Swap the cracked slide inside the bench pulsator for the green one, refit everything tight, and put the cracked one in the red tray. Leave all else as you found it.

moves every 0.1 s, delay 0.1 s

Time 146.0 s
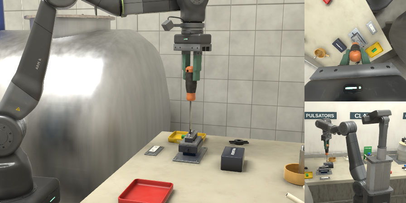C511 R528535514499600500447500585031e435471510

R499499499500557500500
R498499499500557500500
R498499499500557500500
R498499499500557499500
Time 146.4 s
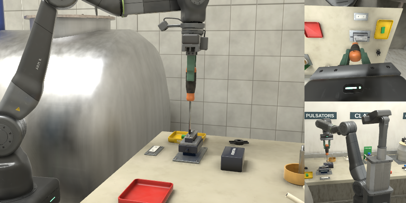C511 R527535513499600500530501595031e436471509

R498499499500557499500
R498499500500557500500
R498499500500557500500
R498499500500557500500
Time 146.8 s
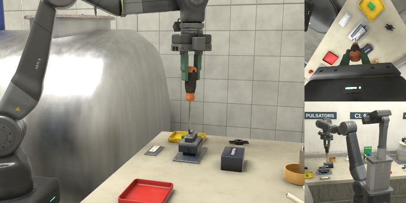C511 R527535513499600500592501540031e435471509

R498498500500557499500
R499498500500557499500
R498499500500557500500
R498499500500557500500
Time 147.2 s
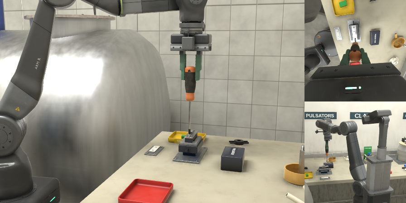C511 R527535513500600501590500457031e434471509

R499500500500553500500
R499502500500534500500
R499504500500508500500
R499503500500478500500
